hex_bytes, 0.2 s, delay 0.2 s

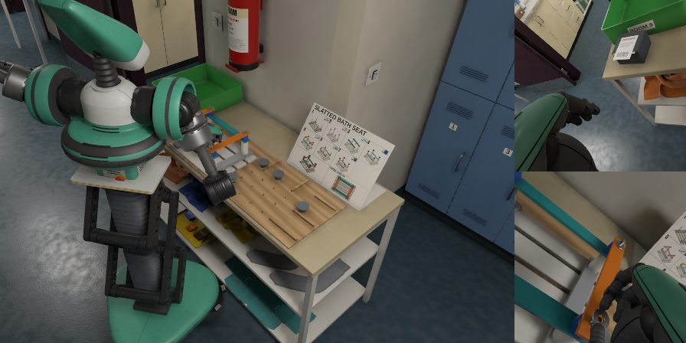R -176 1052 1408, 1 100 2, 75 -1 67, 8, tips 17 30 107, 18 63 108, 7 44 66, -10 41 59, -21 41 53. L -754 939 1510, 0 100 -1, -17 0 -99, 96, tips 15 12 123, 21 -106 124, 4 -106 125, -13 -107 122, -28 -104 102. Base. Camera 1220, 1 65 76, 100 -2 0

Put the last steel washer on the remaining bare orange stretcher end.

800800800800800800FFF800800800800800800800800800800800800800800800800800800800800800000800800800800800800800800800800800800800800800800800800
